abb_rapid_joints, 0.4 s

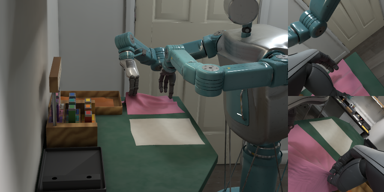R joints 84 24 -44 82 85 -91 -38, 594 -90 857, 0 0 -100, 6 100 0, 0, tips 18 38 122, 21 52 124, 5 45 125. L joints 105 11 -84 103 88 -59 1, 435 -109 845, 0 0 -100, 1 100 0, 67, tips 15 -5 124, 21 -84 125, 4 -90 125. Torso joints 131. Base. Camera 1045 1520 1416, -28 -90 -32, -96 28 4
T_ROB_R: MoveAbsJ [84.2,23.6,-44.5,81.8,85.3,-90.7,-38.4], vmax, fine, tool0;
T_ROB_R: g_MoveTo 0.0;
T_ROB_R: Set_thumb [17.5,38.0,122.4];
T_ROB_R: Set_index [21.0,52.1,123.7];
T_ROB_R: Set_middle [5.2,45.3,124.5];
T_ROB_L: MoveAbsJ [105.0,11.5,-84.2,103.3,87.8,-58.9,1.0], vmax, fine, tool0;
T_ROB_L: g_MoveTo 66.9;
T_ROB_L: Set_thumb [15.4,-5.0,124.2];
T_ROB_L: Set_index [21.0,-83.8,125.2];
T_ROB_L: Set_middle [4.3,-89.9,125.3];
Set_torso [130.7];
Set_base [0.0,0.0,0.0];

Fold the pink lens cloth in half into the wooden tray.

T_ROB_R: Set_thumb [17.4,50.7,117.6];
T_ROB_R: Set_index [20.3,43.9,120.0];
T_ROB_R: Set_middle [4.3,40.6,122.2];
T_ROB_L: MoveAbsJ [105.2,12.3,-84.1,103.2,87.9,-59.5,1.3], vmax, fine, tool0;
T_ROB_L: g_MoveTo 46.4;
T_ROB_L: Set_thumb [14.4,-12.4,124.3];
T_ROB_L: Set_index [21.0,-75.8,125.3];
T_ROB_L: Set_middle [4.3,-81.3,125.4];
Set_base [0.0,-0.1,0.0];
